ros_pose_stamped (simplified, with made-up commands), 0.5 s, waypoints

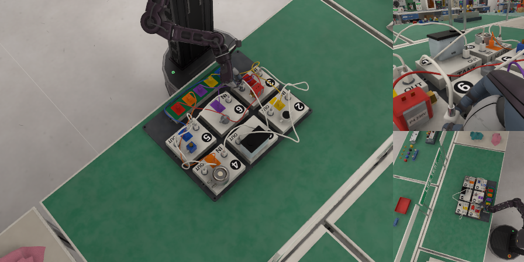R 533 -271 66, 61 31 -73, 50 -87 5, 4, tips 14 28 104, 13 50 105, 5 38 53, -9 36 47, -19 35 43. Base. Camera 1120 -949 1486, -36 26 -90, 68 73 -5
pose: {position: {x: 0.5330, y: -0.2706, z: 0.0656}, orientation: {x: -0.896, y: -0.248, z: -0.360, w: 0.074}}
gripper: {position: 0.0037}
thumb: {thumb_x: 0.0143, thumb_y: 0.0279, thumb_z: 0.1041}
index: {index_x: 0.0134, index_y: 0.0505, index_z: 0.1052}
middle: {middle_x: 0.0054, middle_y: 0.0379, middle_z: 0.0529}
ring: {ring_x: -0.0087, ring_y: 0.0357, ring_z: 0.0466}
little: {little_x: -0.0185, little_y: 0.0354, little_z: 0.0428}
base: {forward: 0.0000, left: 0.0000, turn_left: 0.000}

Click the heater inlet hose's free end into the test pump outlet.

pose: {position: {x: 0.5318, y: -0.2687, z: 0.0551}, orientation: {x: -0.897, y: -0.248, z: -0.358, w: 0.075}}
gripper: {position: 0.0000}
thumb: {thumb_x: 0.0143, thumb_y: 0.0459, thumb_z: 0.0971}
index: {index_x: 0.0171, index_y: 0.0307, index_z: 0.0966}
middle: {middle_x: 0.0054, middle_y: 0.0374, middle_z: 0.0532}
ring: {ring_x: -0.0090, ring_y: 0.0351, ring_z: 0.0471}
little: {little_x: -0.0180, little_y: 0.0350, little_z: 0.0430}
base: {forward: 0.0001, left: 0.0000, turn_left: 0.000}
